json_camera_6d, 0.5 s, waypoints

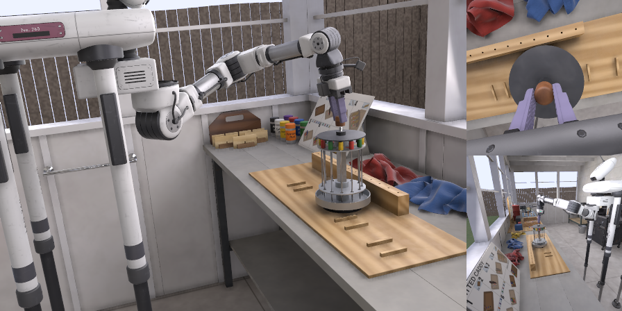R 311 -111 1276, 25 92 30, 28 23 -93, 26. Base. Camera 1376, -8 -96 -26
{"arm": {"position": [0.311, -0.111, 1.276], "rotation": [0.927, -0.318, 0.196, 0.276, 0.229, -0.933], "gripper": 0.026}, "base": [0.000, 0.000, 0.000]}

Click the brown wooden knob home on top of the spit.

{"arm": {"position": [0.313, -0.103, 1.279], "rotation": [0.927, -0.319, 0.196, 0.277, 0.229, -0.933], "gripper": 0.016}, "base": [0.000, 0.000, 0.000]}
